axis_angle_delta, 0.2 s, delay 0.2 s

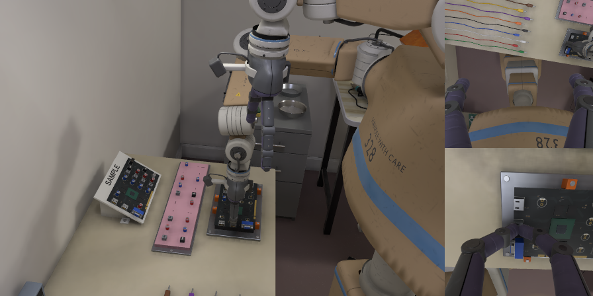R 322 -260 46, 0 0 -100, -21 -98 0, 0, tips 0 -7 146, 0 6 145. L 346 9 471, 0 0 -100, 0 -100 0, 126, tips 0 75 146, 0 -74 147. Base. Camera 493 626 848, -12 -83 -54, -99 11 6

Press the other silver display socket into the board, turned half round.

right position: 0.0 0.1 -1.3; rotation: 0.98 0.21 -0.02 0.2; thumb: 0.0 1.5 -0.7; index: 0.0 -2.2 -1.1
left position: 0.1 0.1 0.0
base: 0.0 0.0 0.0
